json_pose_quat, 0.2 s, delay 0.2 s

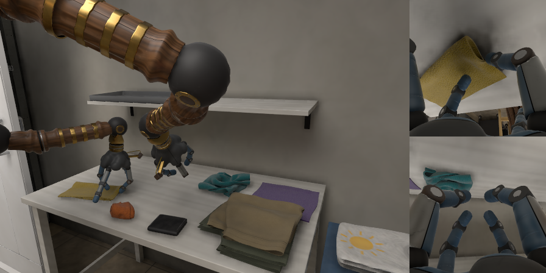R 691 -264 161, 66 12 -74, 39 79 47, 40, tips 0 -30 179, 30 0 179, 0 30 179, -30 0 179. L 640 55 32, -5 16 -99, 28 -94 -17, 44, tips 0 32 179, 139 0 163, 0 -32 179, -146 0 158. Base. Camera -153 -836 545, 85 46 -25, 47 -88 -3
{"right": {"position": [0.691, -0.264, 0.161], "rotation": [0.321, 0.279, 0.890, 0.166], "gripper": 0.040, "thumb": [0.000, -0.030, 0.179], "index": [0.030, 0.000, 0.179], "middle": [0.000, 0.030, 0.179], "ring": [-0.030, 0.000, 0.179]}, "left": {"position": [0.640, 0.055, 0.032], "rotation": [0.083, -0.986, -0.144, 0.013], "gripper": 0.044, "thumb": [0.000, 0.032, 0.179], "index": [0.139, 0.000, 0.163], "middle": [0.000, -0.032, 0.179], "ring": [-0.146, 0.000, 0.158]}, "base": [0.000, 0.000, 0.000]}

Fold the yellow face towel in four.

{"right": {"gripper": 0.041}, "left": {"position": [0.640, 0.057, 0.035], "rotation": [0.076, -0.986, -0.146, 0.013], "gripper": 0.045, "thumb": [0.000, 0.033, 0.179], "index": [0.143, 0.000, 0.160], "middle": [0.000, -0.032, 0.178]}}
